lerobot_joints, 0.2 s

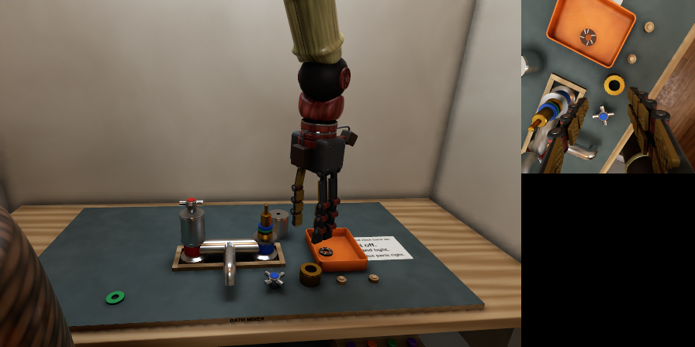R joints 31 38 34 77 1 31 -165, 562 -313 143, 1 1 -100, -73 -68 -1, 58. Torso joints 417. Base. Camera -4 -287 448, 93 12 -34, 14 -99 3
{"j1.pos": 30.7, "j2.pos": 37.5, "j3.pos": 34.3, "j4.pos": 77.1, "j5.pos": 1.0, "j6.pos": 30.6, "j7.pos": -164.6, "grip.pos": 44, "t1.pos": 416.9, "forward.pos": 0.0, "left.pos": 0.0, "turn_left.pos": 0.0}

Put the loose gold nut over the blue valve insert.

{"j1.pos": 31.5, "j2.pos": 42.7, "j3.pos": 35.2, "j4.pos": 74.1, "j5.pos": 0.2, "j6.pos": 27.6, "j7.pos": -163.8, "grip.pos": 44, "t1.pos": 416.9, "forward.pos": 0.2, "left.pos": 0.0, "turn_left.pos": 0.0}
